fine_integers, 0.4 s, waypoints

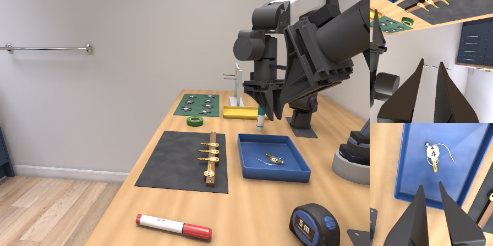R 195 -39 123, -9 14 -99, 87 50 -1, 21. L 209 157 220, 56 -60 -57, 73 68 0, 21. Camera 304 579 328, 19 -91 -36, -98 -20 0
19525,-3861,12251,-14964,-25956,-1118,2083,20939,15681,22044,8871,20317,-4678,2061

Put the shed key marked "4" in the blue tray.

done
